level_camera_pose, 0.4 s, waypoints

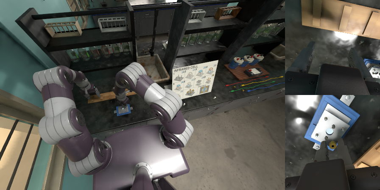R -152 725 362, -1 100 1, -82 -1 57, 23. L -400 667 411, 1 100 -1, 97 0 24, 75. Base. Camera 780, 0 84 54, 100 0 0
R462681340499600501418499557023 L400667353501600499597500524075 B500500500

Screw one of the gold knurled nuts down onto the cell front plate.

R462681341499600500404499472010 L400667353500600499597501523075
